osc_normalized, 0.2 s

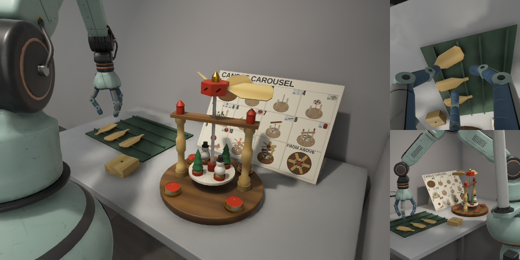R 416 348 90, 0 -1 -100, 67 -74 0, 62, tips 0 -40 146, 34 20 147, -34 19 146. Base. Camera -150 -400 399, 77 50 -40, 55 -84 1

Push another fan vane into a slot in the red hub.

[0.015, 0.106, -0.152, -0.001, -0.002, 0.042, 0.12, 0.000, 0.000, 0.000, 0.000, 0.000, 0.000, 0.000, 0.000, 0.000, 0.000, 0.000, 0.000]
